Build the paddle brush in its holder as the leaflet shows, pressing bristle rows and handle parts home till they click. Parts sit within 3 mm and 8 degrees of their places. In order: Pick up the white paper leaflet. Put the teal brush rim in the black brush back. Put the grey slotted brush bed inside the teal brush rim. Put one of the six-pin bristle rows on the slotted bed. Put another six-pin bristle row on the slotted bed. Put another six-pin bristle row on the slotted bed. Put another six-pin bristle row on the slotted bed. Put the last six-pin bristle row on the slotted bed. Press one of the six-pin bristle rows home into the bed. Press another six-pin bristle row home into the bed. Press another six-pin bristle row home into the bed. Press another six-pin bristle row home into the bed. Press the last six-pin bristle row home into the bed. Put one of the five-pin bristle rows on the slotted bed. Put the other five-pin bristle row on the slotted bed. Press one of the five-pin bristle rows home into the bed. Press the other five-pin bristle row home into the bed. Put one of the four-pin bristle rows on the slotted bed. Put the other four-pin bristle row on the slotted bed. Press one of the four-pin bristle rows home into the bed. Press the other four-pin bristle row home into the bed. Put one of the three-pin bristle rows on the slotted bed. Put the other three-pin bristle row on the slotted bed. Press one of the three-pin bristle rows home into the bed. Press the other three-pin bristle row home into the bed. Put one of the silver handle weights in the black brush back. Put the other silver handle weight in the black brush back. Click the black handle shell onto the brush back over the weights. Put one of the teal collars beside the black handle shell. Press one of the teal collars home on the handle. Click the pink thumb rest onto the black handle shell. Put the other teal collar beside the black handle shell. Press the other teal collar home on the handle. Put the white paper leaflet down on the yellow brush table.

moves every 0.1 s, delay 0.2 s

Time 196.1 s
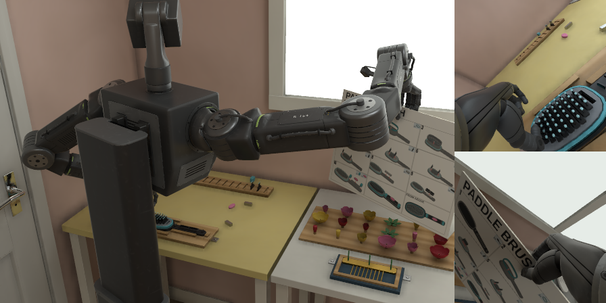C524 R614622578500600500567500574000t512530605i516542605m504541603r489538602l477541592e568595494 L420731642500600499462499408028t513488590i513432591m505464562r492466556l482467550e352648594

L498493500
L500492499
L507493496
L516496492e506510500
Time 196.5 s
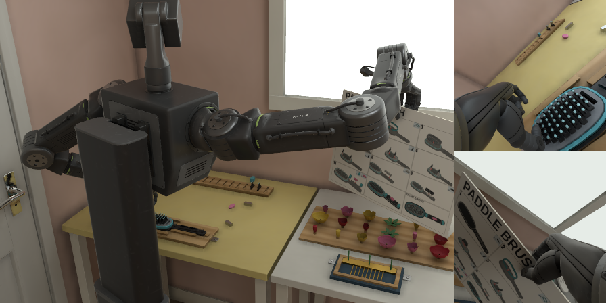C524 R614622578500600500567500574000t512530605i516542605m504541603r489538602l477541592e568596494 L420730642500600499462499408028t513489591i513432591m505464562r492466556l482467550e351648594

L523498490e510516500
L527499489
L527500488
L527500488
